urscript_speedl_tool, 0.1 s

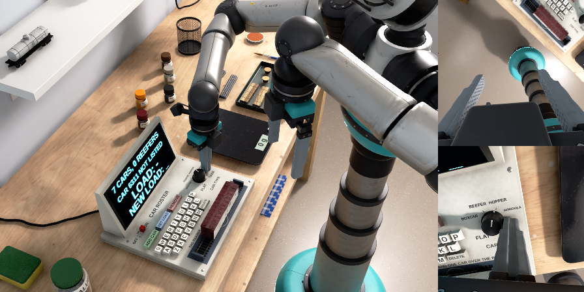R -32 969 898, 1 100 0, 66 -1 75, 0. L 114 646 632, 0 100 0, -36 0 93, 80. Camera 1011, 0 71 71, 100 0 0

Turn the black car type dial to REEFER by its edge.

speedl(in_tool([0.028, -0.004, 0.000, 0.04, -0.02, -0.69]), a=5) # right
rq_move(255) # right
speedl(in_tool([0.000, 0.000, 0.000, 0.00, 0.00, 0.00]), a=5) # left
rq_move(0) # left
